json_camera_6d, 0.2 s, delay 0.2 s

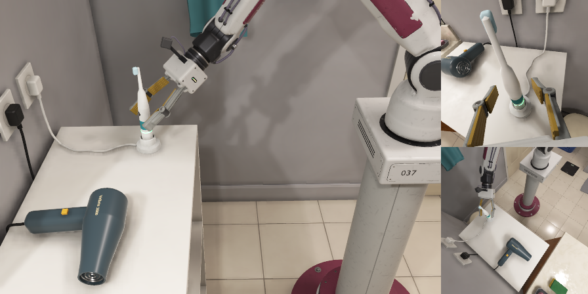R -191 -79 1083, -69 72 3, -50 -51 70, 75. Camera 684, -1 -80 -60
{"arm": {"position": [-0.191, -0.079, 1.083], "rotation": [-0.515, -0.470, -0.717, -0.505, -0.510, 0.697], "gripper": 0.075}}

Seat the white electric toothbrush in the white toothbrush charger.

{"arm": {"position": [-0.157, -0.113, 1.082], "rotation": [-0.516, -0.469, -0.717, -0.505, -0.510, 0.697], "gripper": 0.075}}
